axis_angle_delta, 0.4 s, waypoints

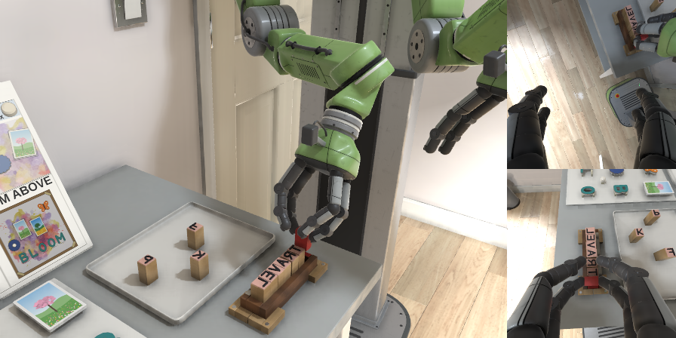R 457 105 90, 59 -9 -80, -13 -99 1, 13, tips 18 -14 147, 18 15 147, -18 17 148, -18 -17 148. L 365 325 208, 26 -14 -96, -47 -88 0, 126, tips 18 74 147, 18 -74 147, -18 -74 147, -18 74 147. Camera 1004 335 485, -78 -44 -45, -50 87 0

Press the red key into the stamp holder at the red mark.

right position: -0.1 -0.2 -0.9; rotation: 0.69 0.04 0.72 0.5; gripper: 1.3; thumb: 0.0 0.0 0.0; index: 0.0 0.0 0.0; middle: 0.0 -0.7 -0.3; ring: 0.0 0.9 -0.3
left position: 0.0 -0.1 0.1; rotation: 0.81 -0.57 0.14 0.1
